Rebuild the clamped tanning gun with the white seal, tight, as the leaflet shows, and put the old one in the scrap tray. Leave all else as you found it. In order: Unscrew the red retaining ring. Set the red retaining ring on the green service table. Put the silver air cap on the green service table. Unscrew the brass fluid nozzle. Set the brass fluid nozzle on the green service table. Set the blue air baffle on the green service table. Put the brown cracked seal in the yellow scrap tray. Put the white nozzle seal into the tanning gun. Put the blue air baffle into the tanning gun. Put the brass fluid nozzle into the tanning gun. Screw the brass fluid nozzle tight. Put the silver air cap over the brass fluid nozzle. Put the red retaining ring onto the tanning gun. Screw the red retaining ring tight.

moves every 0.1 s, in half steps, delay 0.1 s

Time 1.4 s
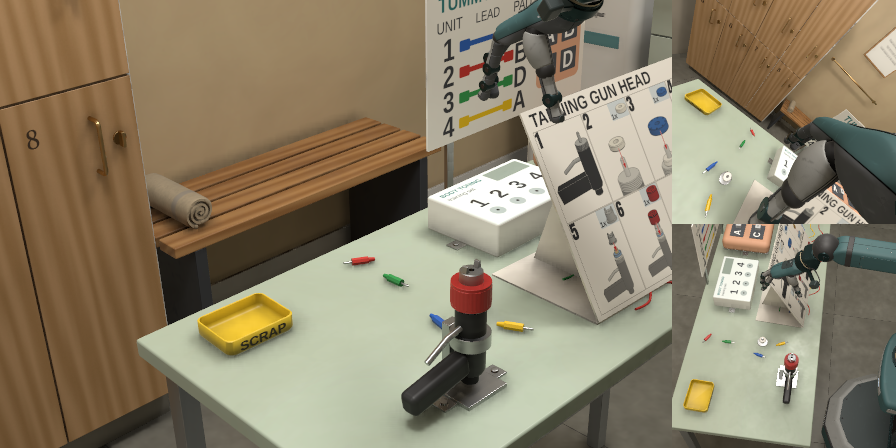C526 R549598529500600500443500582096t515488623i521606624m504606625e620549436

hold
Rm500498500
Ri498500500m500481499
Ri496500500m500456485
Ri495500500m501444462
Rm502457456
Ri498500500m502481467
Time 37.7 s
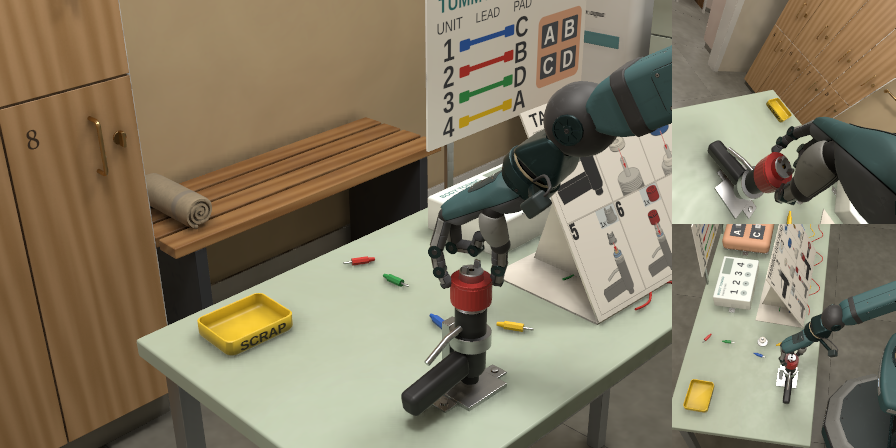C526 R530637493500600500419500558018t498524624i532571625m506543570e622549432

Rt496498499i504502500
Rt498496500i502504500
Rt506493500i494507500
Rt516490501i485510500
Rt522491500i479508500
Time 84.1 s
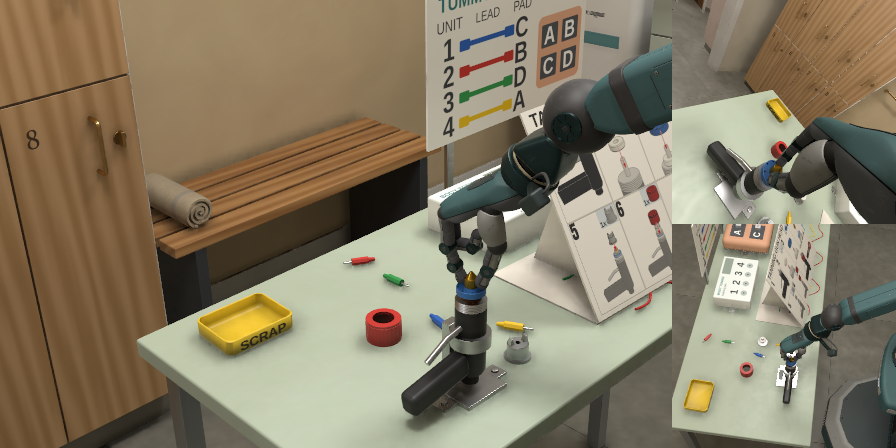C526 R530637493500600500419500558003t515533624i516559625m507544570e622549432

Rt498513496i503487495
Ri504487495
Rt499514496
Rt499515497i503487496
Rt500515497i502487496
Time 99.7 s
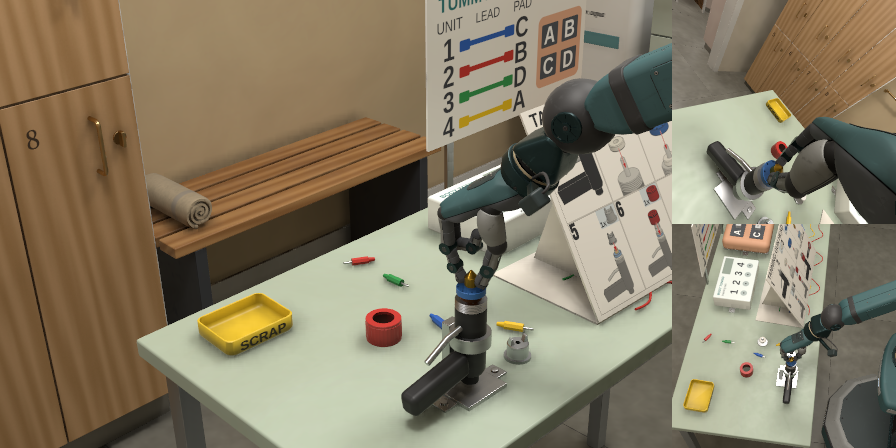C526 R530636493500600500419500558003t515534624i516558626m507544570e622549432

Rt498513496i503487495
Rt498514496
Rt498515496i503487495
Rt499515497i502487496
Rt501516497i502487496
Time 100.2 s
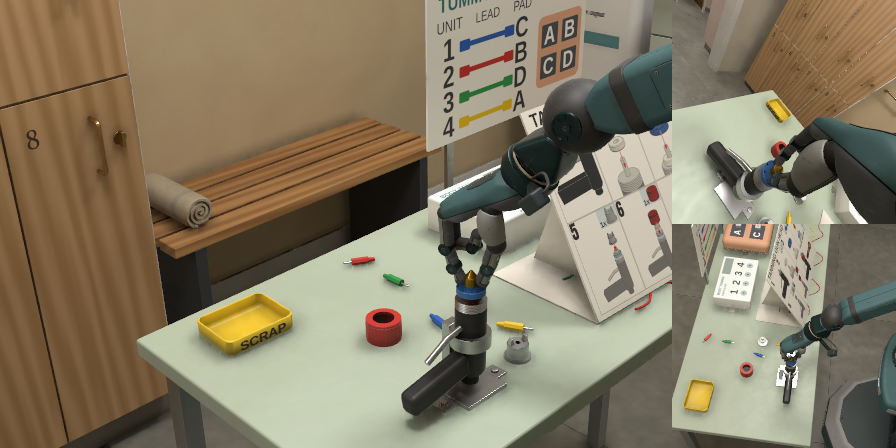C526 R530636493500600500419500558001t511534624i520557625m507544570e622549432

Rt502515497i500487496
Rt496502500i503498500
Rt495499500i504501500
Rt495498500i504502500
Rt500496500i501504500
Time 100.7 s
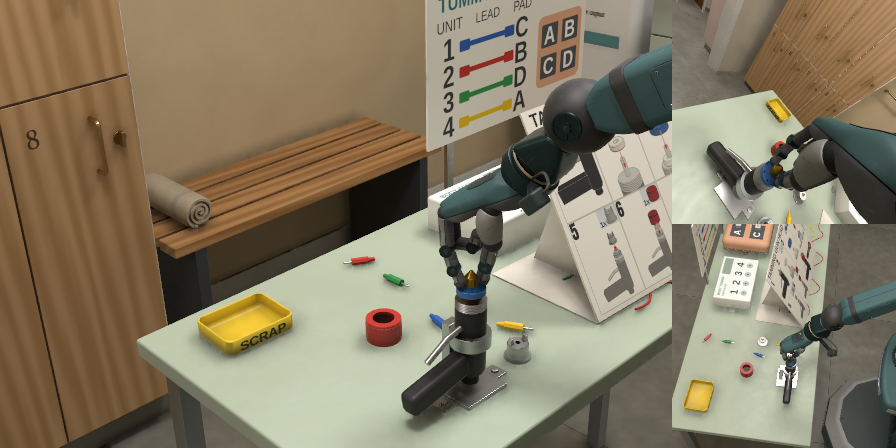C526 R530636493500600500419500558000t504537625i526556626m507544570e622549432

Rt506494500i495506500
Rt511493500i489506500
Rt512495500i489505500
Rt508501499i493499499
Rt504509498i498491498
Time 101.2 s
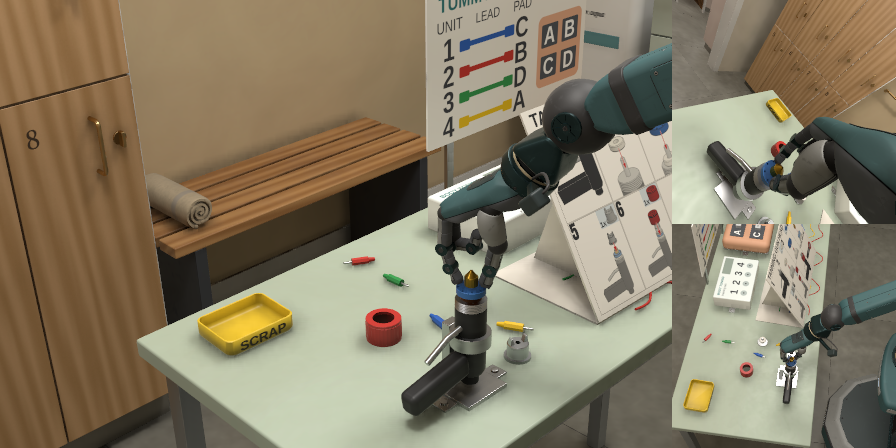C526 R530637493500600500419500558008t512530625i518563626m507544570e622549432

Rt501514497i501486497
Rt498513497i502486497
Rt498512497
Rt498512497i502488496
Rt498513496i503487495
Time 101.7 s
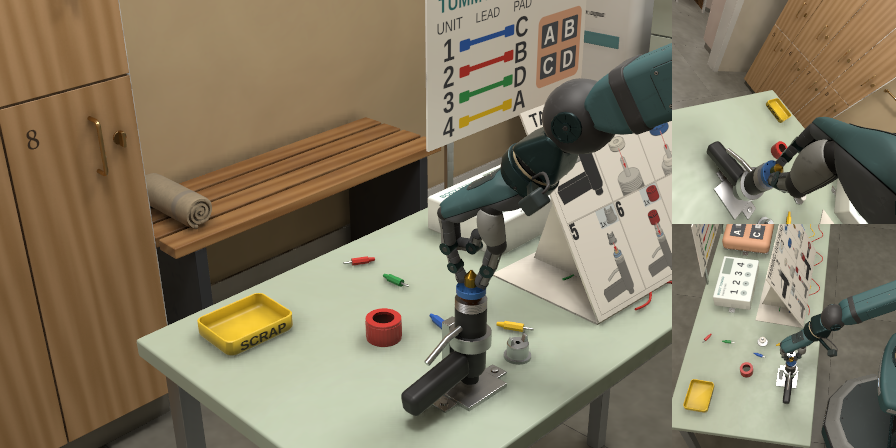C526 R530636493500600500419500558002t514534625i516558626m507544570e622549432

Rt498514496i504487495
Rt498515496
Rt499515497i503487496
Rt500516497i502487496
Ri501486496
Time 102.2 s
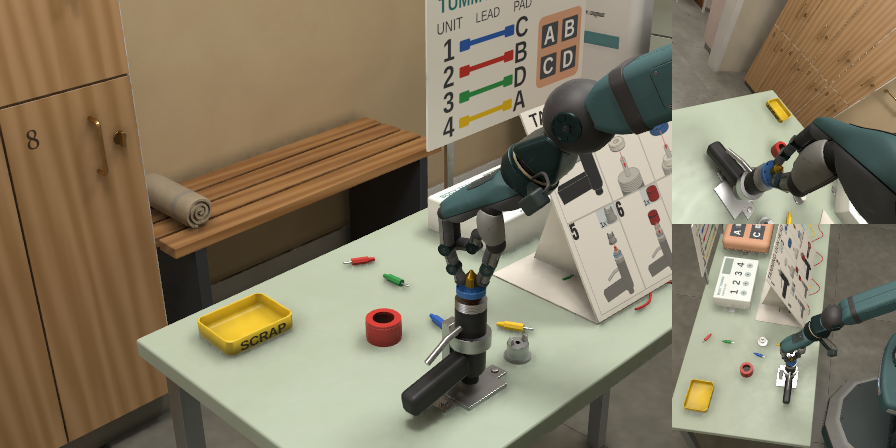C526 R530636493500600500419500558001t510535625i520557626m507544570e622549432

Rt504511498i500489497
Rt502507499i501494498
Rt497501500i503499499
Rt494499499i504502499
Rt497497500i501504500
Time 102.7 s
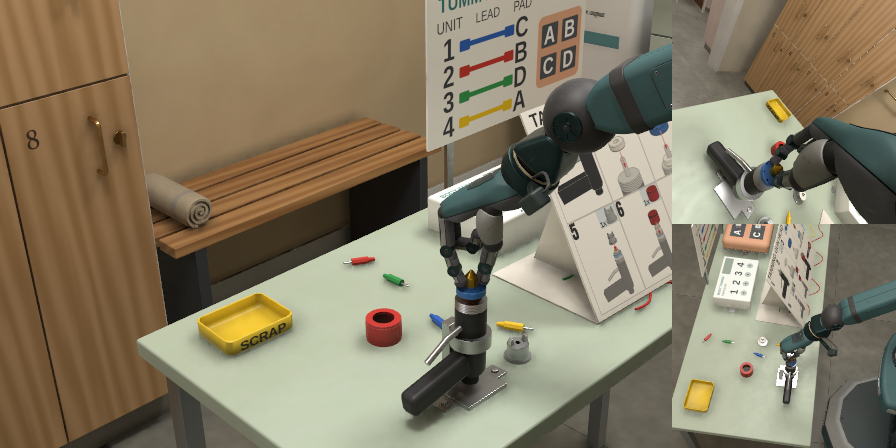C526 R530636493500600500419500558000t506537625i526555626m507544570e622549432

Rt503494500i496507500
Rt509493500i491507500
Rt511494500i489505500
Rt499501500i501499500
Rt503499500i498501500m499499503
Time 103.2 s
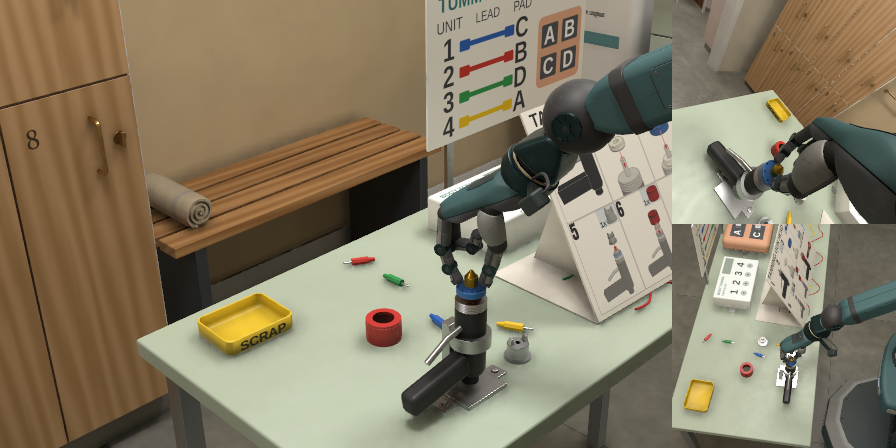C526 R530637493500600500419500558008t510531625i519563625m507544570e622549432

Rt503499500i497501500m499499504
Rt506503500i494501500
Rt503508500i497497500
Rt501507500i499495500
Rt501502499i501495500
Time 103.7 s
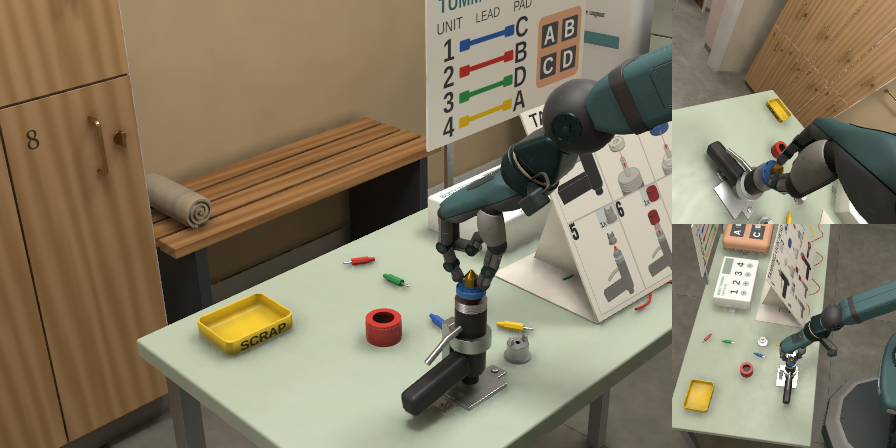C526 R530637493500600500419500558005t514533625i516563626m506543574e622549432

Ri501494500
Rt501508498i501496499
Rt501513497i500493497m500500498
Rt501517496i501491496m500500497
hold
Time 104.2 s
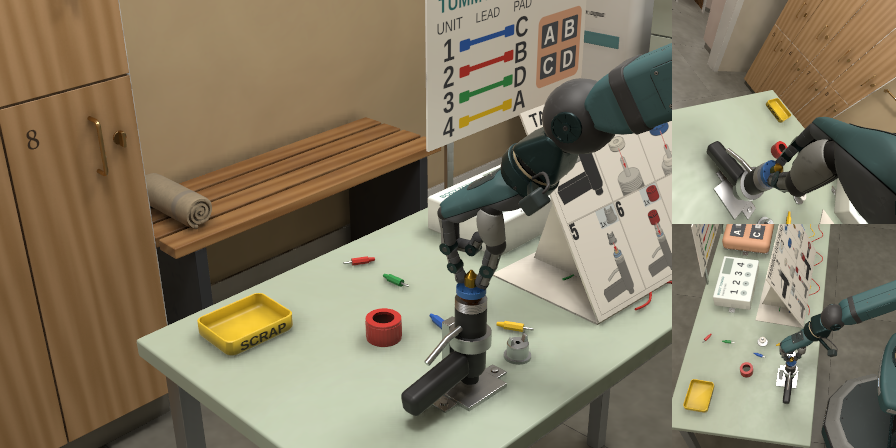C526 R530636493500600500419500558003t515533625i516559626m506543574e622549432

Rt502514496i502490497m500500497
Rm500500497
Rm500500497
hold
Rm500500497
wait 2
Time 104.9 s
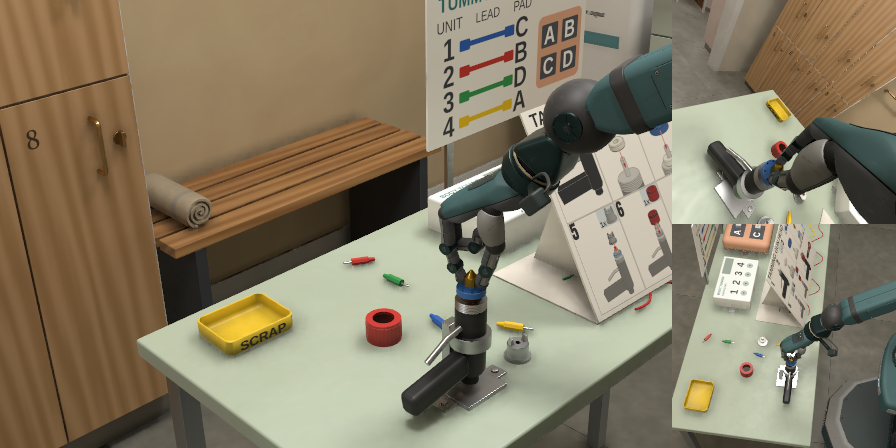C526 R530637493500600500419500558001t514535625i516560626m506544568e622549432

Rm500500497
hold
hold
Rm500501498
hold
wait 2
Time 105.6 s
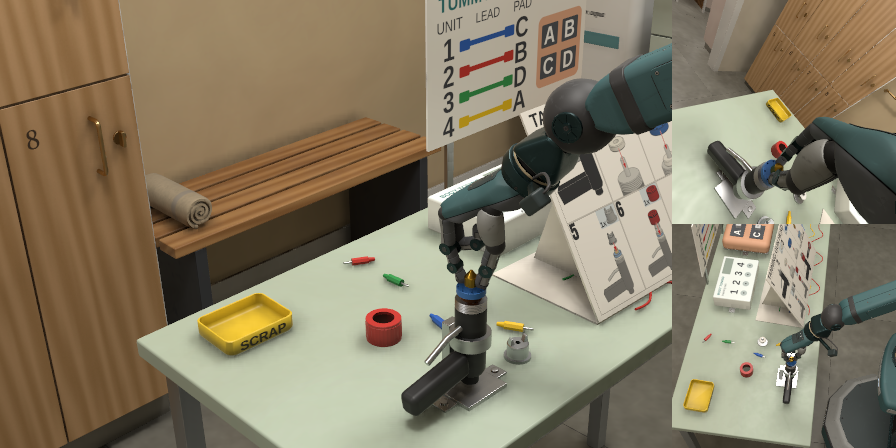C526 R530637493500600500419500558002t514535625i516560626m506544563e622549432

Rt501509498i501492498m500500501
Rt500498500i500502500m500500502
Rt500495500i500505500m500500503
Rm500500503
Rt502498500i499503500
Rm500499502
Rt502500500
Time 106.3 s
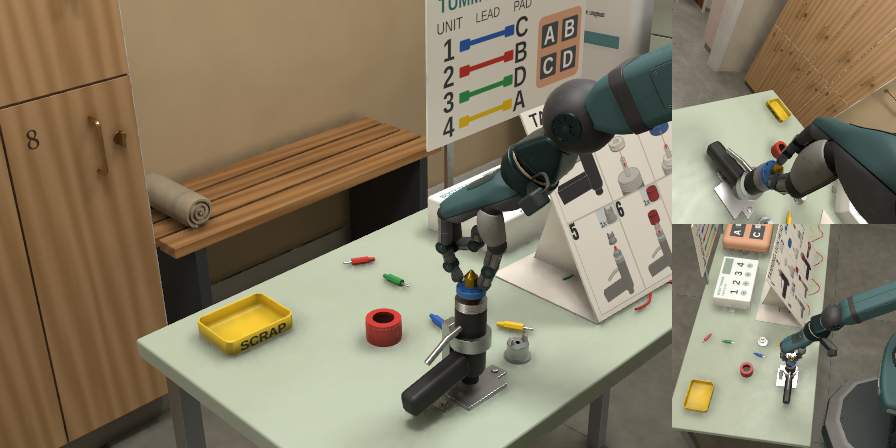C526 R530637493500600500419500558009t515530625i516564626m506545566e622549432

Rt501504499i500496499m500500502
Rt501510498i501490498
Rt501515497i502485497
Rt498514497i502487497m500500501
Rt497513497i502488497
Rt497514496i502488496
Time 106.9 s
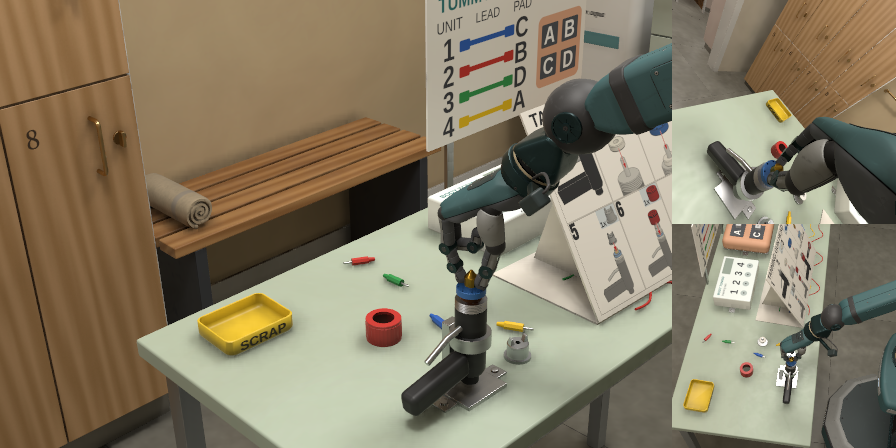C526 R530636493500600500419500558003t516534625i516559625m506544568e622549432

Ri503488496
Rt498515496m500500501
Rt498516497i503487496
Ri503487496
Rt500517497
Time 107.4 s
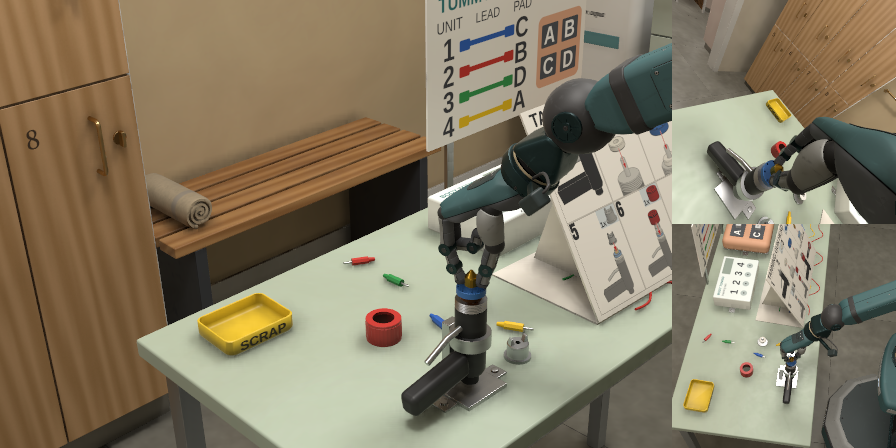C526 R530636493500600500419500558001t512535626i519558626m506544569e622549432

Ri501487496
Rt497504499i503498500
Rt495501499i504500500
Rt495500499i505502499
Rt498497500i501503500
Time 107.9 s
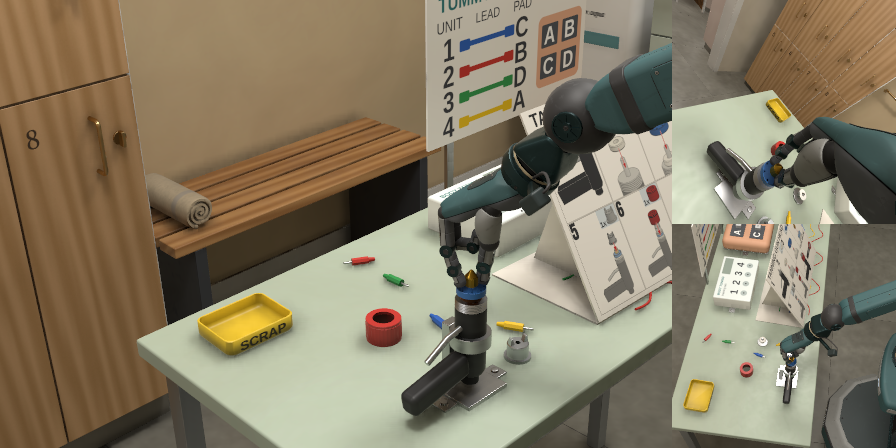C526 R530636493500600500419500558000t505538625i526556626m506544570e622549432

Rt504494500i496506500
Rt511493500i490507500
Rt513494500i488506500
Rt510499500i492501500
Rt505506499i497494499
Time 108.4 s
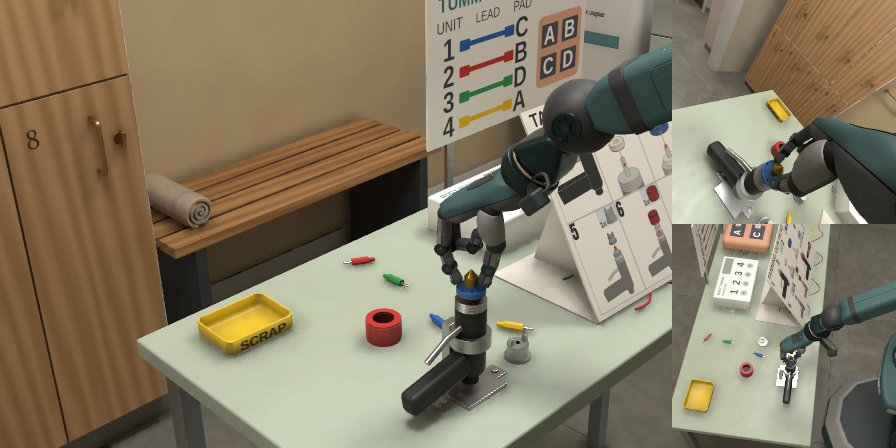C526 R530637493500600500419500558007t511532625i519563626m506544570e622549432

Rt502513497i501487497
Rt501515497i502485497
Rt498513497i502488497
Rt498513497
Rt498514496i503488495
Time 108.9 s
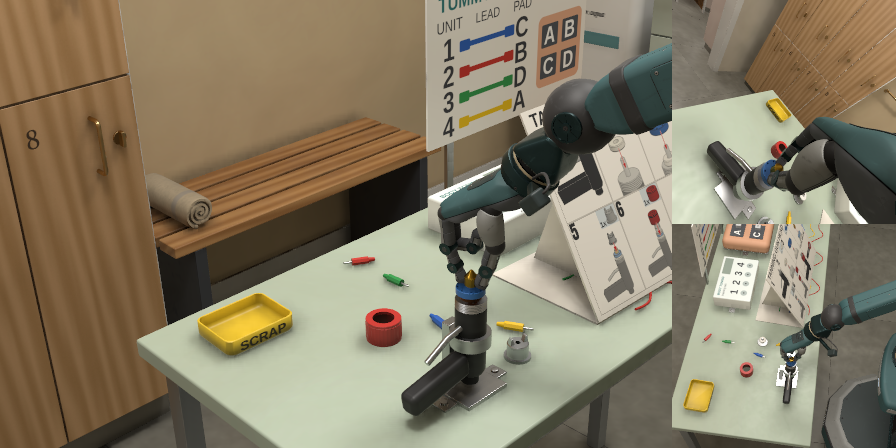C526 R530636493500600500419500558002t515534625i516559626m506544570e622549432

Rt498515496
Ri503487496
Rt499516497i503487496
Rt500517497
Ri501487496
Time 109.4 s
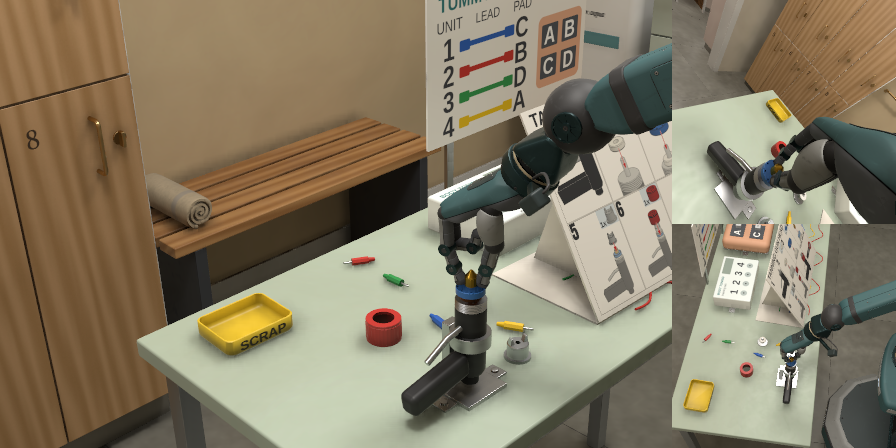C526 R530636493500600500419500558001t511535626i520558626m506544570e622549432

Ri499487496
Rt496502499i503499500
Rt495500500i505501500
Rt496498500i504503500
Rt502495500i499505500
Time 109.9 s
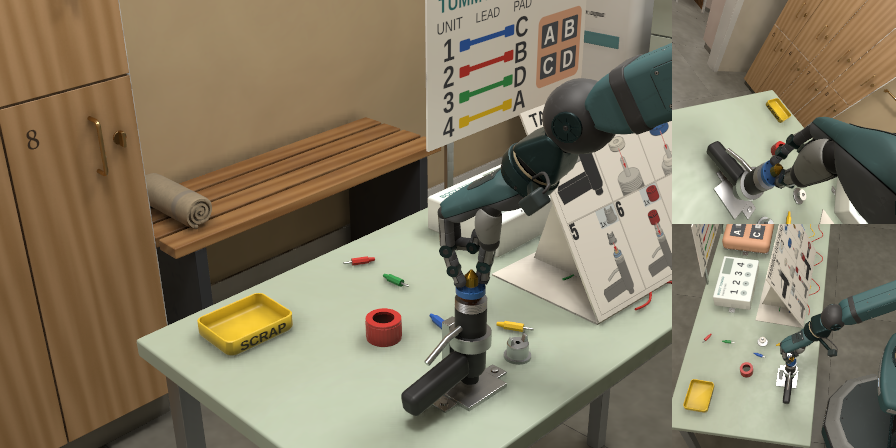C526 R530636493500600500419500558000t504538625i526556626m506544570e622549432

Rt508494500i492507500
Rt513494500i488506500
Rt511497500i490503500
Rt507503499i495497499
Rt503510498i500489498
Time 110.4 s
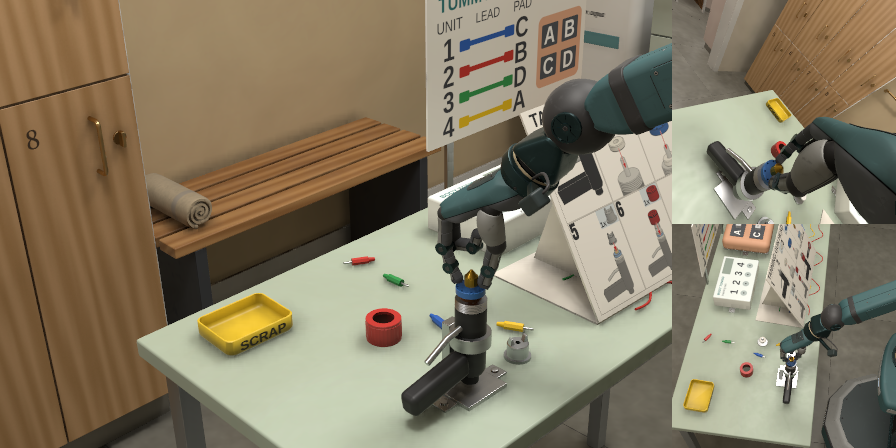C526 R530637493500600500419500558007t512532625i518563626m506544570e622549432

Rt501515497i502485497
Rt498514497i502487497
Ri502488496
Rt498514496
Ri503488495
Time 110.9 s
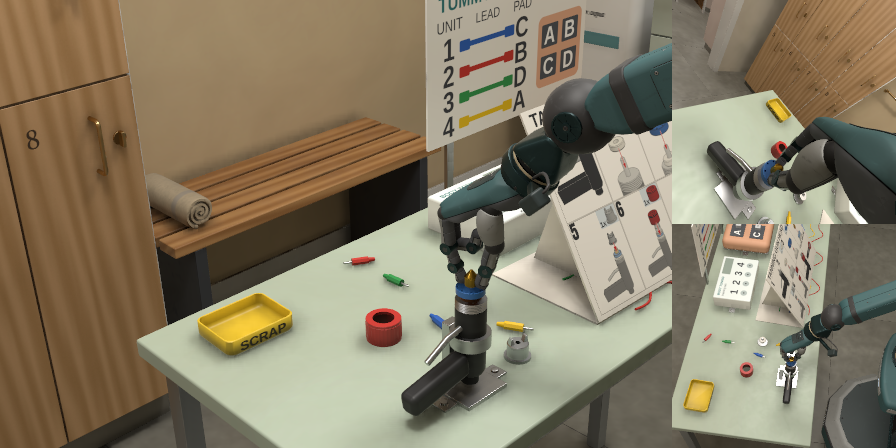C526 R530636493500600500419500558002t514534626i516559626m506544570e622549432

Rt498515496
Rt499516497i504487496
Rt499517497
Ri502487496
Ri500487496
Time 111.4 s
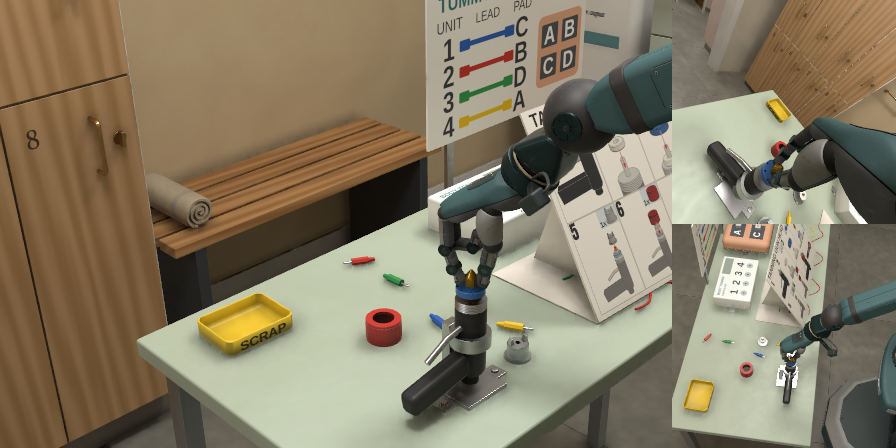C526 R530636493500600500419500558000t510536626i521557626m506544570e622549432

Rt497503499i503498500
Rt495501499i505500500
Rt495499500i504502500
Rt499497500i501504500
Rt506494500i495507500
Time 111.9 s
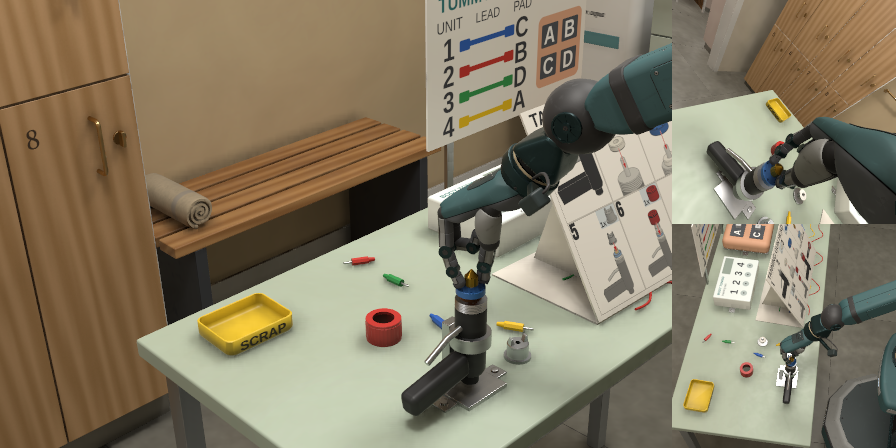C526 R530637493500600500419500558000t502538625i527556626m506544570e622549432

Rt512494500i489507500
Rt513494500i489505500
Rt509500499i493499499
Rt504508498i498492498
Rt501514497i501486497
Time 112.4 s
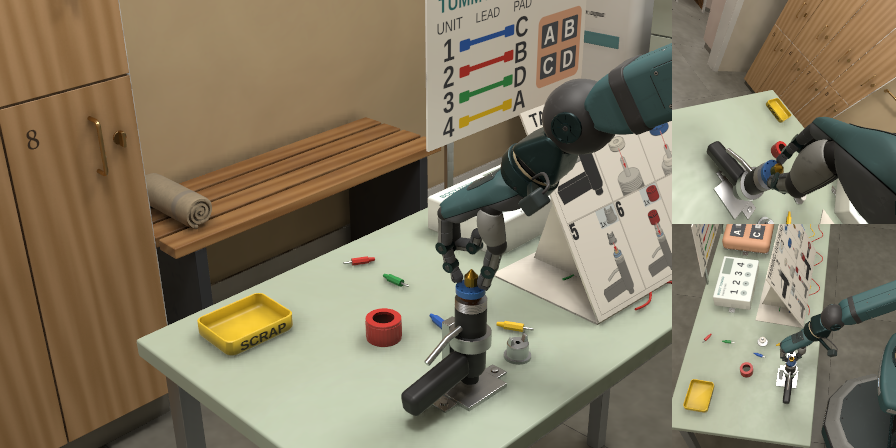C526 R530637493500600500419500558008t515531625i516564626m506544570e622549432

Rt498514497i502486497
hold
Rt498513497
Rt498514497i502488496
Rt498515497i503488496
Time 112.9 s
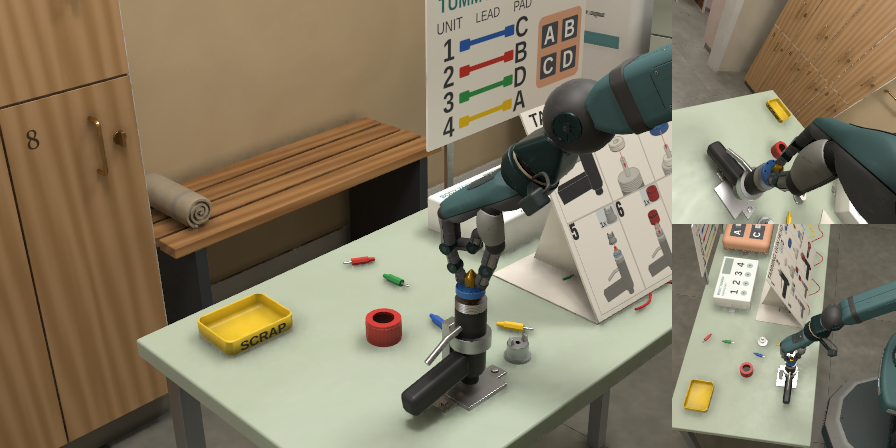C526 R530636493500600500419500558002t514534625i516559626m506544570e622549432

Ri504487496
Rt499516496
Rt500517497i502487496
Ri501487496
Rt496504499i503497500
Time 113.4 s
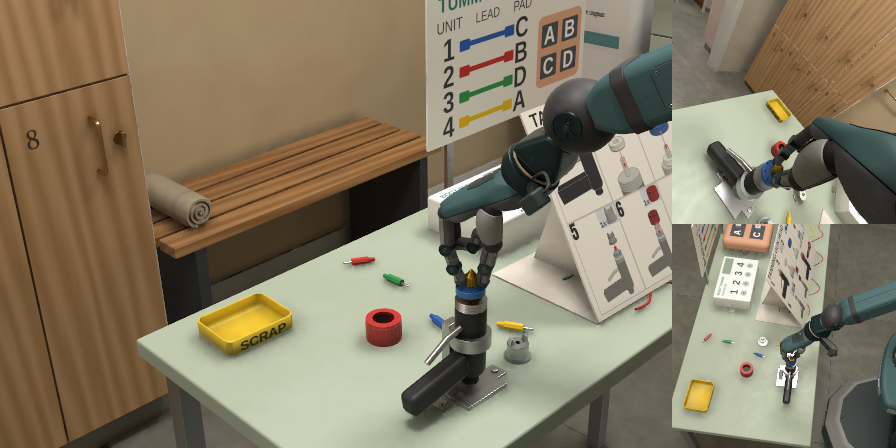C526 R530636493500600500419500558000t509536626i522557626m506544570e622549432

Rt496502499i504500500
Rt495500499i505501499
Rt498498500i503503499
Rt503495500i497506500
Rt510493500i491507500
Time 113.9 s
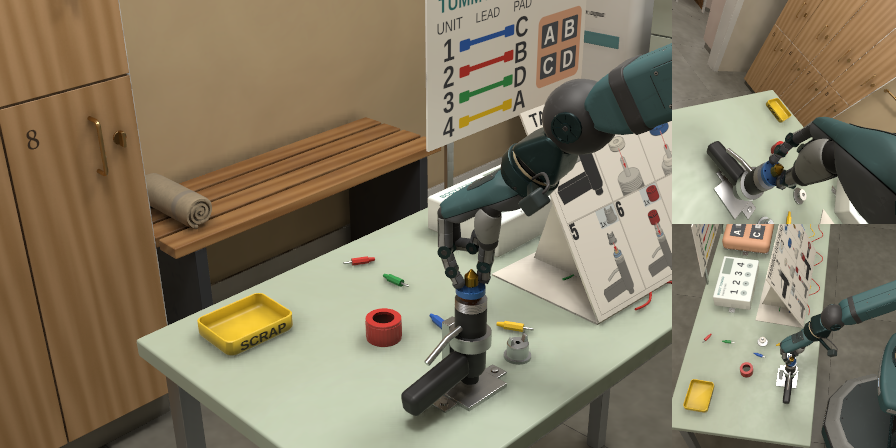C526 R530637493500600500419500558000t503538625i528556625m506544570e622549432

Rt513494500i487506500
Rt511497500i491502500
Rt506505499i496495499
Rt502512498i500488498
Rt501515497i502485497
